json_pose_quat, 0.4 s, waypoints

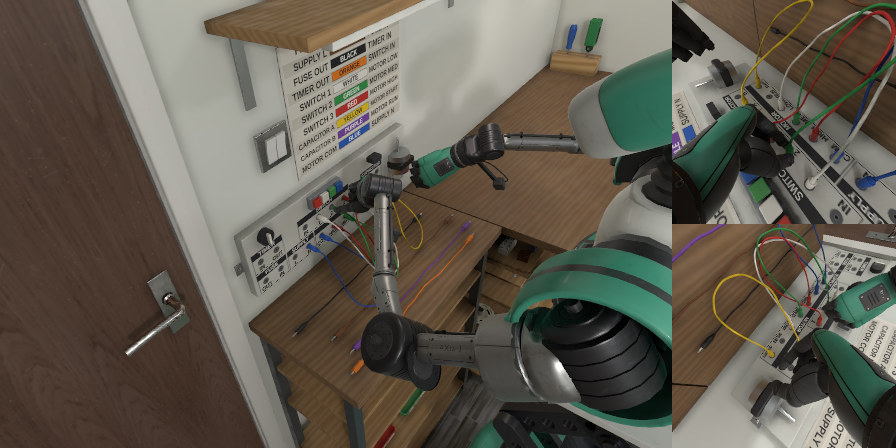R 553 -244 186, 75 -43 -51, 31 90 -31, 7, tips 15 31 124, 16 63 125, 6 43 74, -10 40 66, -21 39 60. L 640 -27 172, 82 27 -51, -8 93 37, 0, tips 13 -37 125, 16 -57 127, 7 -45 64, -10 -43 57, -22 -42 51. Base. Camera 26 596 831, 56 -54 -63, -74 -66 -9
{"right": {"position": [0.553, -0.244, 0.186], "rotation": [0.448, 0.069, 0.865, -0.215], "gripper": 0.007, "thumb": [0.015, 0.031, 0.124], "index": [0.016, 0.063, 0.125], "middle": [0.006, 0.043, 0.074], "ring": [-0.010, 0.040, 0.066], "little": [-0.021, 0.039, 0.060]}, "left": {"position": [0.640, -0.027, 0.172], "rotation": [0.459, 0.054, 0.867, 0.184], "gripper": 0.000, "thumb": [0.013, -0.037, 0.125], "index": [0.016, -0.057, 0.127], "middle": [0.007, -0.045, 0.064], "ring": [-0.010, -0.043, 0.057], "little": [-0.022, -0.042, 0.051]}, "base": [0.000, 0.000, 0.000]}

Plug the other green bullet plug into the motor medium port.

{"right": {"position": [0.553, -0.244, 0.185], "gripper": 0.008, "thumb": [0.015, 0.030, 0.124], "index": [0.015, 0.063, 0.125]}, "left": {"position": [0.659, -0.024, 0.172], "rotation": [0.454, 0.084, 0.864, 0.199], "thumb": [0.019, -0.071, 0.108], "index": [0.023, -0.022, 0.108], "middle": [0.007, -0.046, 0.062], "little": [-0.021, -0.041, 0.052]}}
